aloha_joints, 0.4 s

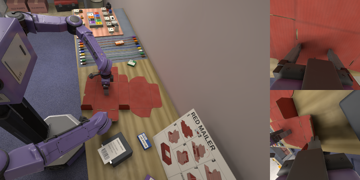R joints 102 64 59 102 -45 -62 45, 496 -234 68, 4 47 -88, -7 -88 -47, 2. L joints 82 20 80 82 -69 -91 85, 518 39 15, 0 0 -100, -9 -100 0, 94. Torso joints 787. Base. Camera 538 -613 832, 16 60 -79, 98 -15 9
[1.423, 0.341, 1.393, 1.423, -1.210, -1.581, 1.490, 1.00, 1.774, 1.111, 1.036, 1.774, -0.791, -1.084, 0.781, 0.02, 0.787, 0.000, 0.000, 0.000]

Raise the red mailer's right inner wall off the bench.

[1.405, 0.337, 1.389, 1.407, -1.223, -1.565, 1.474, 1.00, 1.951, 0.922, 1.026, 1.819, -0.860, -1.307, 1.204, 0.03, 0.787, 0.000, 0.000, 0.000]
